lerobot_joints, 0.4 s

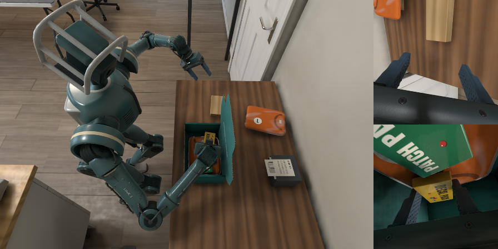R joints 45 39 -40 107 81 -79 149, 471 -96 47, 13 63 -76, -98 19 -1, 50. L joints 41 67 -23 131 -111 82 -61, 449 259 149, 60 -23 -77, -72 27 -64, 80. Torso joints 285. Base. Camera 355 -583 959, 1 55 -83, 100 0 1
{"right_j1.pos": 44.7, "right_j2.pos": 39.3, "right_j3.pos": -39.8, "right_j4.pos": 106.6, "right_j5.pos": 81.0, "right_j6.pos": -78.6, "right_j7.pos": 148.7, "right_grip.pos": 45, "left_j1.pos": 40.5, "left_j2.pos": 66.8, "left_j3.pos": -22.5, "left_j4.pos": 131.3, "left_j5.pos": -111.0, "left_j6.pos": 81.9, "left_j7.pos": -60.6, "left_grip.pos": 72, "t1.pos": 285.0, "forward.pos": 0.0, "left.pos": 0.0, "turn_left.pos": 0.0}

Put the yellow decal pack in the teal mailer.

{"right_j1.pos": 44.3, "right_j2.pos": 39.3, "right_j3.pos": -39.9, "right_j4.pos": 106.5, "right_j5.pos": 80.8, "right_j6.pos": -78.2, "right_j7.pos": 148.4, "right_grip.pos": 72, "left_j1.pos": 40.5, "left_j2.pos": 66.8, "left_j3.pos": -22.5, "left_j4.pos": 131.3, "left_j5.pos": -111.0, "left_j6.pos": 81.9, "left_j7.pos": -60.5, "left_grip.pos": 72, "t1.pos": 285.0, "forward.pos": -0.1, "left.pos": 0.1, "turn_left.pos": 0.0}
